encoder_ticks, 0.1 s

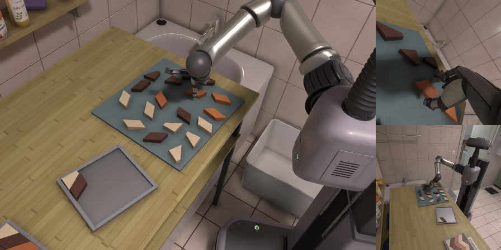R joints 125 57 41 118 -100 -98 151, 411 -291 844, 0 0 -100, -12 -99 0, 30, tips 13 10 105, 13 68 106, 5 36 62, -9 34 55. Torso joints 687. Base. Camera 350 564 1618, 6 -66 -75, -98 -18 8
3472,2694,2510,3391,908,938,3768,30,13,10,105,13,68,106,5,36,62,-9,34,55,687,0,0,2048

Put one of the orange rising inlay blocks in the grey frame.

3463,2687,2509,3378,906,947,3764,30,13,10,105,13,69,106,6,37,62,-9,34,55,687,0,0,2048
